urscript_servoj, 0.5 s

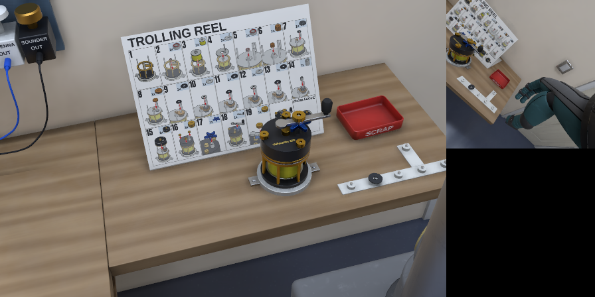R joints 62 -16 1 117 36 65 -73, 297 -225 1149, 0 0 -100, 100 0 0, 36, tips 13 15 105, 20 63 106, 5 65 105. Torso joints 577. Base. Camera -220 350 1658, 70 -13 -70, -23 -97 -6
servoj([1.0887, -0.2846, 0.0213, 2.0336, 0.6270, 1.1276, -1.2663])
rq_move(141)
set_thumb([0.013, 0.015, 0.105])
set_index([0.020, 0.063, 0.106])
set_middle([0.005, 0.065, 0.105])
set_torso([0.577])
set_base([0.000, 0.000, 0.0000])

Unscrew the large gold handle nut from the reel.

servoj([0.9786, -0.4221, 0.3256, 2.2915, 0.7106, 0.8267, -1.0249])
rq_move(233)
set_thumb([0.013, 0.028, 0.105])
set_index([0.020, 0.048, 0.106])
set_middle([0.005, 0.048, 0.106])
set_base([0.000, 0.000, 0.0001])
